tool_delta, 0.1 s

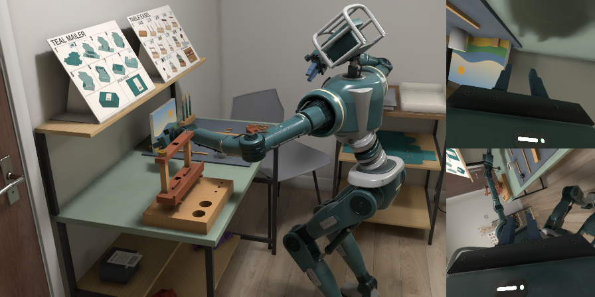R 379 557 2117, -54 50 -67, 30 87 40, 24. L -283 745 1808, -65 46 61, -68 2 -73, 36. Base. Camera 835, -1 39 92, 100 3 0

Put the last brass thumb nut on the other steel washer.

R500500500500500500500 L497516540484506490500
